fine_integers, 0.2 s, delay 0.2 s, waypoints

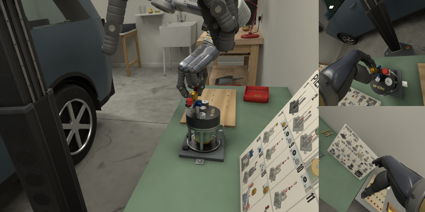R 368 -392 1248, 0 0 -100, 100 0 0, 96, tips 15 -12 123, 21 106 124, 4 106 125, -13 107 122, -28 104 102. L 412 -13 1035, 0 0 -100, 93 36 0, 16, tips 15 -30 124, 24 -60 125, 6 -61 126, -10 -42 56, -22 -41 51. Base. Camera 387 -644 1288, -11 90 -42, 99 8 -8
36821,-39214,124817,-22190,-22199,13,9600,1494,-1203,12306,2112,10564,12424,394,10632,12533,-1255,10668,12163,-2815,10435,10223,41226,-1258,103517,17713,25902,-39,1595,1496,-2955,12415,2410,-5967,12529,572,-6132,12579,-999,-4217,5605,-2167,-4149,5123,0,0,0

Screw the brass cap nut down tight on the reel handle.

36880,-39291,124777,-22195,-22200,10,9600,1492,-1201,12307,2112,10562,12425,393,10631,12533,-1256,10666,12164,-2816,10434,10224,41374,-1384,103689,11964,29023,111,2056,1501,-2606,12431,2421,-6239,12565,583,-6409,12606,-1049,-4172,5650,-2094,-4064,5190,-1,-3,-1
